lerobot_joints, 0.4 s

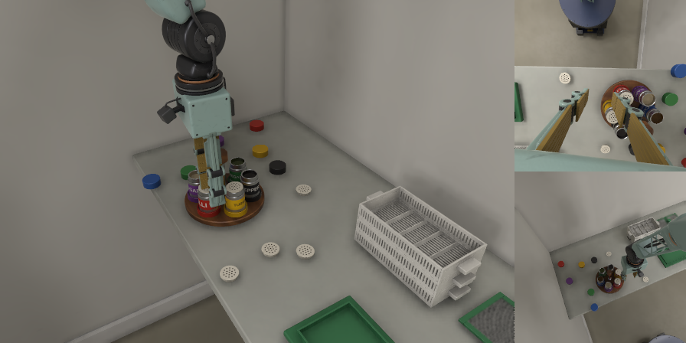R joints -10 36 119 1 24 16, 677 116 147, 1 1 -100, 12 99 1, 59. Torso joints 166. Camera 406 -578 694, 40 72 -57, 86 -50 -3
{"j1.pos": -9.9, "j2.pos": 35.9, "j3.pos": 119.4, "j4.pos": 1.1, "j5.pos": 24.2, "j6.pos": 15.7, "grip.pos": 34, "t1.pos": 166.4}

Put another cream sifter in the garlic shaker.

{"j1.pos": -2.9, "j2.pos": 38.9, "j3.pos": 123.7, "j4.pos": 0.0, "j5.pos": 17.2, "j6.pos": 9.9, "grip.pos": 33, "t1.pos": 166.3}
